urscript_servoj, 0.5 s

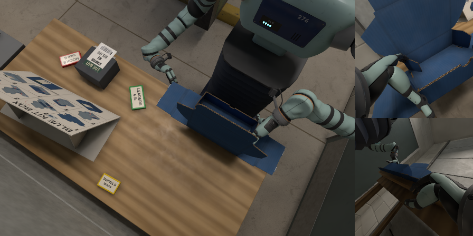R joints -10 19 12 80 159 -103 -79, 309 -258 798, 42 80 -43, 20 38 90, 24, tips 12 21 105, 18 58 105, 3 57 105. L joints 26 49 -47 141 40 -90 108, 362 95 910, 8 -38 -92, -100 1 -9, 81, tips 13 31 88, 18 -110 90, 3 -111 90. Torso joints 272. Base. Camera 699 -34 1732, -27 -13 -95, -54 84 4
servoj([-0.1709, 0.3384, 0.2099, 1.3920, 2.7818, -1.7969, -1.3805]) # right
rq_move(180) # right
set_thumb([0.012, 0.021, 0.105]) # right
set_index([0.018, 0.058, 0.105]) # right
set_middle([0.003, 0.057, 0.105]) # right
servoj([0.4546, 0.8519, -0.8280, 2.4571, 0.6967, -1.5664, 1.8896]) # left
rq_move(0) # left
set_thumb([0.013, 0.031, 0.088]) # left
set_index([0.018, -0.110, 0.090]) # left
set_middle([0.003, -0.111, 0.090]) # left
set_torso([0.272])
set_base([0.000, 0.000, 0.0000])

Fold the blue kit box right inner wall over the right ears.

servoj([-0.1565, 0.2950, 0.1932, 1.4234, 2.7060, -1.7382, -1.3904]) # right
set_middle([0.003, 0.058, 0.106]) # right
servoj([0.4629, 0.8518, -0.8293, 2.4335, 0.7300, -1.5625, 1.8855]) # left
set_thumb([0.012, 0.030, 0.089]) # left
set_index([0.012, -0.103, 0.094]) # left
set_middle([0.005, -0.111, 0.090]) # left
